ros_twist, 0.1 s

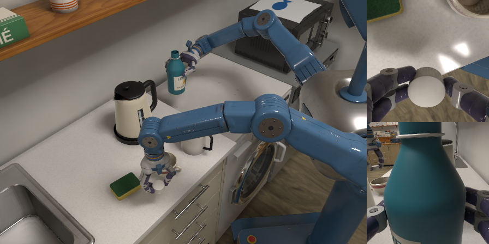R 583 -483 229, 63 77 -11, 77 -64 -1, 71, tips 0 -46 145, 12 42 146, -12 42 147. L 673 77 156, -2 -1 -100, -95 -30 2, 30, tips 0 24 145, 12 -21 146, -12 -25 146. Camera 633 733 1015, -5 -74 -67, -100 7 -1

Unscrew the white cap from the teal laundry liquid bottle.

right_twist: {linear: {x: 0.070, y: -0.139, z: -0.163}, angular: {x: 0.00, y: 0.01, z: -0.59}}
right_gripper: {position: 0.056}
right_thumb: {thumb_x: 0.000, thumb_y: 0.000, thumb_z: 0.000}
right_index: {index_x: 0.000, index_y: 0.000, index_z: 0.000}
right_middle: {middle_x: 0.000, middle_y: 0.000, middle_z: 0.000}
left_twist: {linear: {x: 0.016, y: -0.003, z: -0.140}, angular: {x: -0.02, y: -0.02, z: -0.22}}
left_gripper: {position: 0.014}
left_thumb: {thumb_x: 0.000, thumb_y: 0.000, thumb_z: 0.000}
left_index: {index_x: 0.000, index_y: 0.000, index_z: 0.000}
left_middle: {middle_x: 0.000, middle_y: 0.000, middle_z: 0.000}
